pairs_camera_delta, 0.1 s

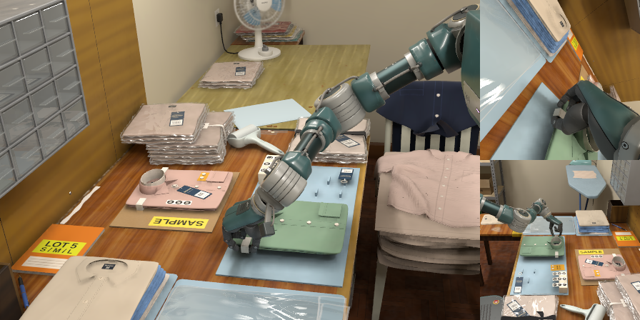R 9 196 1338, 13 74 66, -97 -5 25, 12, tips 15 27 125, 15 67 126, 7 43 71, -10 40 63, -22 39 57. Base. Camera 796, -7 -90 -43

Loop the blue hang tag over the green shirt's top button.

position x=+0 y=+1 z=-4 rotation rx=-7.7 ry=-0.4 rz=+2.0 grip=-1 thumb thumb_x=+0 thumb_y=+0 thumb_z=+0 index index_x=+0 index_y=-1 index_z=-1 middle middle_x=-1 middle_y=-1 middle_z=+2 ring ring_x=+0 ring_y=+0 ring_z=+2 little little_x=+0 little_y=+0 little_z=+2 | base forward=+0 left=+0 turn_left=+0.0
